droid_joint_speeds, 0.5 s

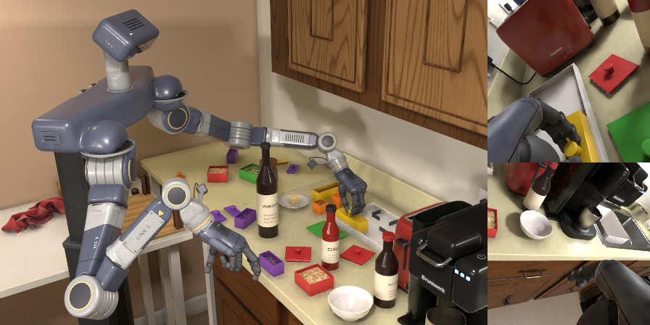R joints 81 42 -74 135 39 -98 26, 379 -255 199, 0 0 -100, 100 0 0, 96, tips 15 -12 123, 23 106 124, 6 106 125, -10 40 66, -22 39 60. L joints 48 63 -71 46 90 -57 -55, 634 341 66, 4 -3 -100, -78 62 -5, 9, tips 15 -35 123, 25 -60 126, 6 -59 125, -10 -43 56, -22 -42 51. Torso joints 722. Base. Camera 691 -1377 971, -21 90 -39, 98 21 -5

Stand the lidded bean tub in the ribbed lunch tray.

[0.00, 0.00, 0.00, 0.00, 0.00, 0.00, 0.00, 0.00, 0.000, 0.000, 0.000, 0.000, 0.000, 0.000, 0.000, 0.000, 0.000, 0.000, 0.000, 0.000, 0.000, 0.000, 0.000, 0.00, -0.01, 0.00, -0.01, -0.01, 0.01, 0.00, 1.00, 0.000, 0.000, 0.000, 0.000, -0.003, 0.001, 0.000, 0.000, 0.000, 0.000, 0.000, 0.000, 0.000, 0.000, 0.000, 0.000, 0.000, 0.000, 0.000]
